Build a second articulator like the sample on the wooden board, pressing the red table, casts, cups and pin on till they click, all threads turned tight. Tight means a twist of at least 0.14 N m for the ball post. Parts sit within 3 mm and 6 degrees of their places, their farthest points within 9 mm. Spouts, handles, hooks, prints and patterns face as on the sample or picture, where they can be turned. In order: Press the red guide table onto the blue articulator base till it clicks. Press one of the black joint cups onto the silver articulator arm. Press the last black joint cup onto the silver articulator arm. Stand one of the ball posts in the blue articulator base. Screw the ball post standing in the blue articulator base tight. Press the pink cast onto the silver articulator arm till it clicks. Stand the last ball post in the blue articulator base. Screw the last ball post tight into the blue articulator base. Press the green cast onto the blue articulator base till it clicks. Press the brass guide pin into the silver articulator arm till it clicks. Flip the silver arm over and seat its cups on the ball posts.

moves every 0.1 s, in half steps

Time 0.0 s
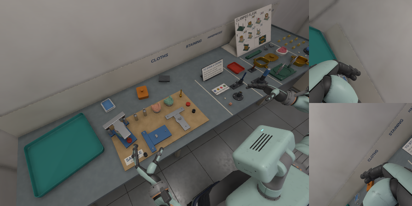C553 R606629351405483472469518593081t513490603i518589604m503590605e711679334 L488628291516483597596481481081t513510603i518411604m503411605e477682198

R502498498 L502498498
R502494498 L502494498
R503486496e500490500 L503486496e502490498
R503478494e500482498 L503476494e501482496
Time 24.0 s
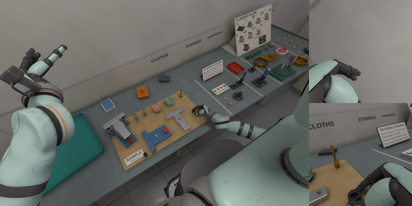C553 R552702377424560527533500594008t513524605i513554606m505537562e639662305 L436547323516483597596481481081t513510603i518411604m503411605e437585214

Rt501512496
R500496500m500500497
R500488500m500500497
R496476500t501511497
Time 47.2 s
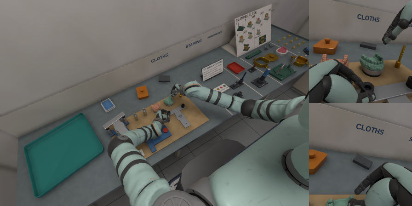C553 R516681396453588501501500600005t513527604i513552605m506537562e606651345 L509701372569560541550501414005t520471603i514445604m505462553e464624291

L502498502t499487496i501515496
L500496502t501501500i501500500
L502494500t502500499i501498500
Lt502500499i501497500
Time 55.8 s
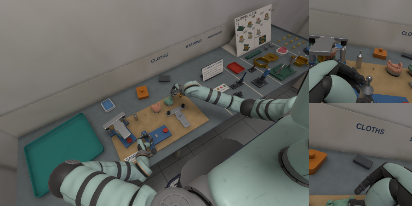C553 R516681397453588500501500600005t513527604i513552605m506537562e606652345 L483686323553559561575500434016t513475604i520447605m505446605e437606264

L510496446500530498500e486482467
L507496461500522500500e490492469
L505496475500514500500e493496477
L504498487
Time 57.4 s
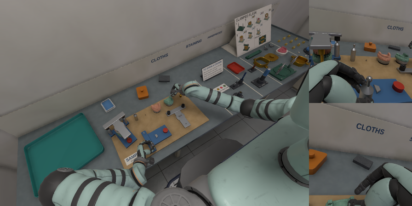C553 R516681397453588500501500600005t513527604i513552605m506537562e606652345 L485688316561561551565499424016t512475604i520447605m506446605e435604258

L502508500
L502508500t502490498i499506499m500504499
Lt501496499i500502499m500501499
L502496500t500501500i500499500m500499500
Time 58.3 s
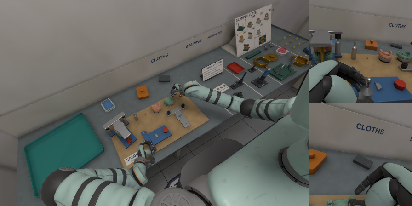C553 R516681397453588500501500600005t513527604i513552605m506537562e606652345 L485689316559562551567497425023t512479604i520443605m506443605e436604259

L504496500484480504500i500498500
L506496499481476506500
L506496499479476507500
L504496500479474507500
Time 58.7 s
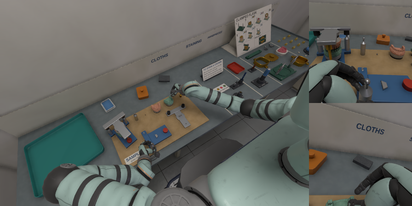C553 R516681397453588500501500600005t513527604i513552605m506537562e606652345 L485689316548571551578490439026t512480604i520441605m506442605e436604262

L504494500479474507500m500499501
L504496500479474507500
L504496500479474507500
L504496500477474507500
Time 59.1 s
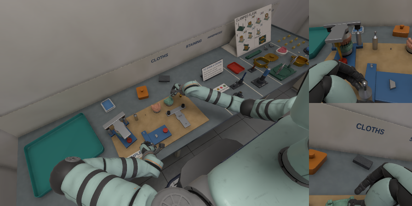C553 R516681397453588500501500600005t513527604i513552605m506537562e606652345 L485689316537580547588486455027t512480604i520441605m506441606e438605267

L506496499477474507500
L504498501479474507500
L504498501479474507500
L504496500477474507500
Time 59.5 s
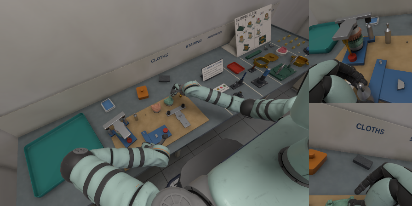C553 R516681397453588500501500600005t513527604i513552605m506537562e606652345 L485689316523590538596484479027t512480604i520441605m506441606e442607274

L504496500477474507500
L504498501479474507500
L504498501479474507500
L502496500479474507500
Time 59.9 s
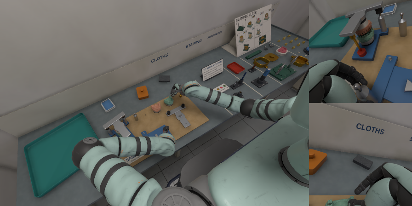C553 R516681397453588500501500600005t513527604i513552605m506537562e606652345 L485690316512596525599487501027t512480604i520441605m506441606e447607282

L502496500477474507500
L504496501477474507500
L504498501479474507500t501497500i500503500m500504500
L502498500481476506500t501495500i500505500m500506500
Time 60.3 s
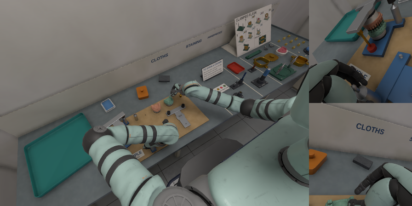C553 R516681397453588500501500600005t513527604i513552605m506537562e606652345 L486689316504599510597494522026t512480604i520442605m506441606e453605291

L502496500482478504500i500505500
L502496500486486504500t500496500i500505500m500506500
L502498498492492503500t500501500i500505500m500502499
Lt500500499i500501500
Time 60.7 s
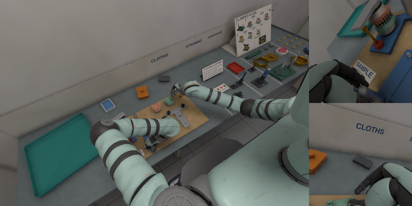C553 R516682397453588500501500600005t513527604i513552605m506537562e606652345 L486689316500600500594500534018t513477605i520447606m506446606e457604295

L502498498500502500500t500494498i499502499m499504498
L502498498500522500500t501488497i499504498m499506498
L502496498500542500500t501491498i499504499m500505499
L500496498500550500500t500498500i500501500m500501500
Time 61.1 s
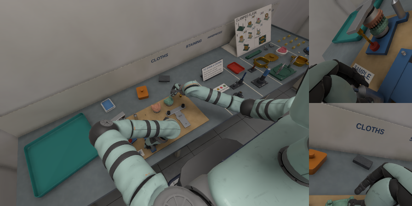C553 R516682397453588500501500600005t513527604i513552605m506537562e606652345 L486689316500600500598500519016t514475604i520447605m505447605e456605294

L500498498500548500500t499502500i500499500m501499500e481512476
L500498498500530500500t499503500i500498500m500498500
Lt499503500i500498500m500497500
Lt499503500i500498500m500497500
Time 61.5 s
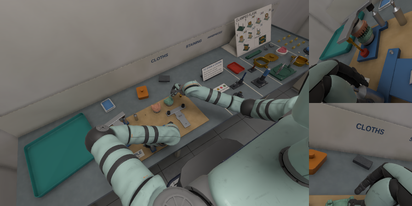C553 R516681397453588500501500600005t513527604i513552605m506537562e606651345 L485690316500600499600500495021t513478604i520445605m506445606e453606291

L502496500t500502500
L502496498502496500500t500501500i500497500m500498500
L502498498500478500500t500499500
L502498498500454500500
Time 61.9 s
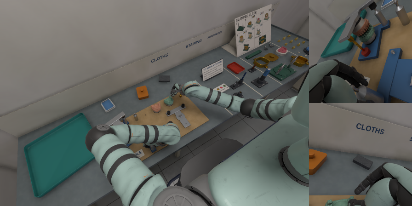C553 R516681397453588500501500600005t513527604i513552605m506537562e606651345 L486690316500600500600500503025t513480604i520443605m506442606e454606292

L500496498500428500500
L500496500500406500500
L502498500500396500500
L502498498498396500500
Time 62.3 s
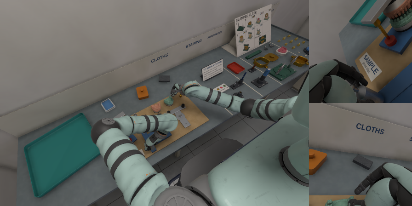C553 R516682397453588500501500600005t513527604i513552605m506537562e606651345 L486690316500600500577500564024t513479604i520442605m506442606e458604296

L500496498498398500500
L500496498500398500500
L500496496500396500500
L502496498500396500500
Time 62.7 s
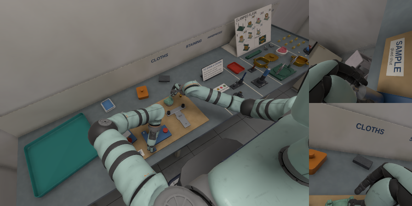C553 R516681397453588500501500600005t513527604i513552605m506537562e606652345 L486689316500600500507500600024t513479604i520442605m506442606e455603294

L500498498500398500500
L500498496500398498500
L500498496500398498500
L500498498500396500500e456498439
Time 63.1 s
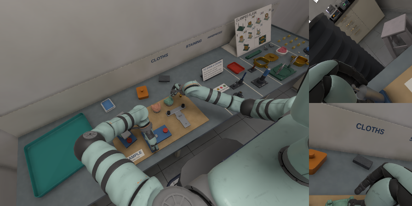C553 R516682397453588500501500600005t513527604i513552605m506537562e606652345 L486689316500600499433501575024t513479604i520442605m506442606e446605283

L500498496502396500500
L501498496502398500500t500498500i500503500m500504499
L501496496500398500500t500495500i500506500m500506499e465486432
L501496496500400500500
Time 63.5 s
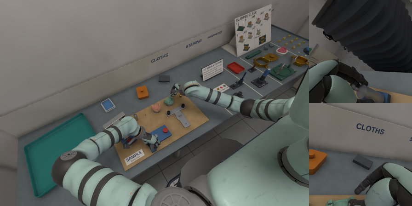C553 R516681397453588500501500600005t513527604i513552605m506537562e606652345 L485689317500600499401500514022t513478604i520443606m506444605e438602268

L502498498502420500500t500496500i500506500m500505500
L504498498502444500500t500501500i499502500m500501500
L504496498502470500500t501495499i499504499m499502499e495482493
L502498498502494500500t502490497i498506498m499504498
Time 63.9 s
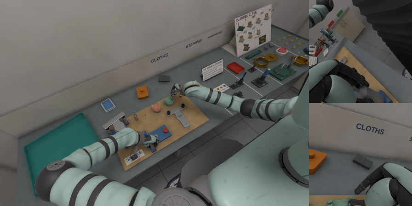C553 R516681397453588500501500600005t513527604i513552605m506537562e606652345 L485689316501600500409500459018t512477605i520447606m506446606e435598262

L502498498500522500500t502486495i499507497m499506497
L502498498500548500500t502491497i499505498m500504498
L502498498500574500500t501491497i499506498e516524534
L504496498500594500500
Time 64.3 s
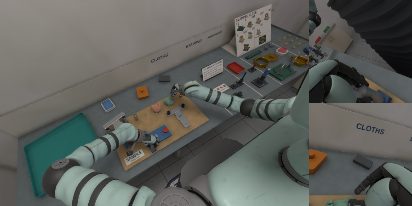C553 R516681397453588500501500600005t513527604i513552605m506537562e606652345 L485689316501600500400501491015t513475604i520446605m505447605e437602265

L504498498502604500500t501490498i499507498m500504499
L502498498502604500500t501489497m500505498e539510574
L502496498500604502500t501488497i499507498
L502496498500606502500
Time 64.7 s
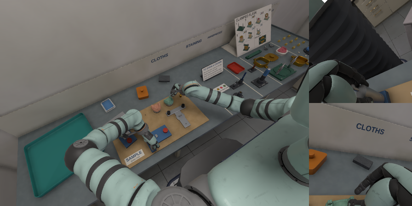C553 R516681397453588500501500600005t513527604i513552605m506537562e606651345 L486689317501600500424501565015t513475604i520447605m505447605e445604280

L501498496500606502500
L501498496500604502500e543496555
L500498498500604502500
L500496498500604502500
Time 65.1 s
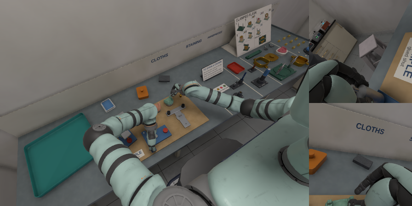C553 R516682397453588500501500600005t513527604i513552605m506537562e606652345 L486689316501600500495501600015t513475604i520447605m505447605e453604292

L500496498502604502500
L500498498502604500500
L500498498500604500500
L500498498500602502500
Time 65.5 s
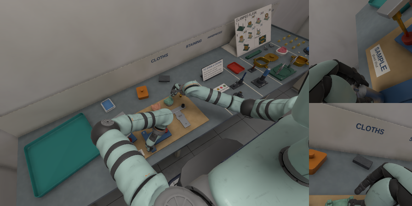C553 R516681397453588500501500600005t513527604i513552605m506537562e606652345 L486689316501600499569500573015t513475604i520447605m505447605e457605295

L500498498502602500500
L500498498502600500500t500491497i499505498m500503499
L500498498500580500500t500497500i500502500m500501500
L500498498500556500500t500501500i500499500m500499500
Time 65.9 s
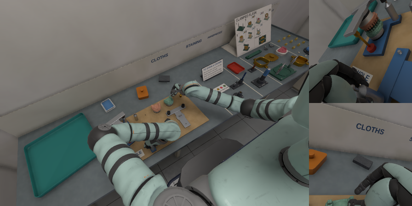C553 R516681397453588500501500600005t513527604i513552605m506537562e606652345 L486689316500600499600500509016t513475604i520447605m505447605e454607291

L500496500502530500500t500501500
Lt500502500i500498500m500498500
L502498498500500500500i500497500m500497500
Lt500501500
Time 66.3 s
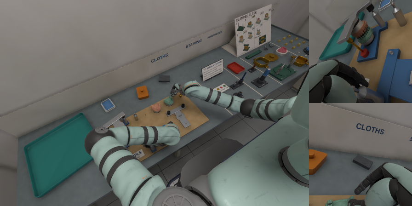C553 R516681397453588500501500600005t513527604i513552605m506537562e606652345 L486689316500600500600500495020t513478604i520445606m505445605e453607290

hold
Li500499500
hold
L500498496m500499500
hold
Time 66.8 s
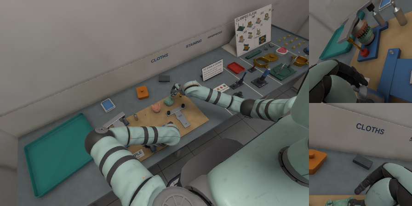C553 R516681397453588500501500600005t513527604i513552605m506537562e606652345 L485689316500600500600500496023t513478604i520443606m505443605e452607290

hold
hold
L502498498500478500500
L502498498500452500500
L500496500500426500500
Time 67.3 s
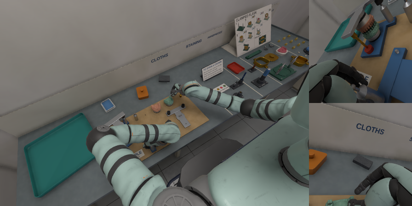C553 R516681397453588500501500600005t513527604i513552605m506537562e606652345 L485690316501600500599500513023t513478604i520443606m505442605e454607292

L500496500500406500500
L502496500498398500500
L502496500498396500500
L500498498500396500500
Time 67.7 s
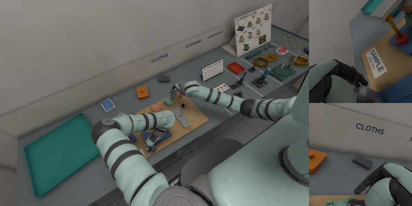C553 R516682397453588500501500600005t513527604i513552605m506537562e606652345 L486689316500600500562500578023t512479605i520443606m505442605e457604296

L500498496500398500500
L500496496500398500500
L500496498500396500500
L500498498500396500500
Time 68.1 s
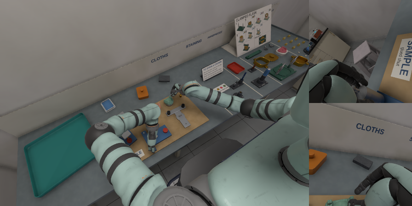C553 R516681397453588500501500600005t513527604i513552605m506537562e606652345 L486689316500600500487500599023t512479605i520443606m505442605e453604291

L500498498500398500500
L500498498500398498500e459500447
L500498496500398498500
L501496496500398500500
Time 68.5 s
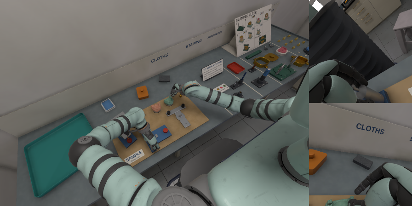C553 R516681397453588500501500600005t513527604i513552605m506537562e606652345 L485689316500600499420501560023t512479605i520443606m505442605e444604279

L501498496502396500500t500497500i500504500m500502500e461492428
L501498496502396500500t500495500i500506500m500504500
L501498496502402500500t500495500
L501498496502420500500t500495500i500504500m500504500
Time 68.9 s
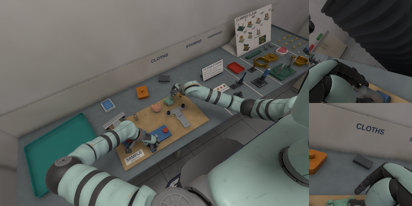C553 R516681397453588500501500600005t513527604i513552605m506537562e606651345 L485689316500600499401500485018t512476605i521446606m505445605e437602264

L502496498502442500500t501498499i499503499m500501500e489478479
L502496500500470500500t501493498i498505498m500503498
L502498500500496500500t502488496i498508497m500506497
L502498498502522500500t502487496
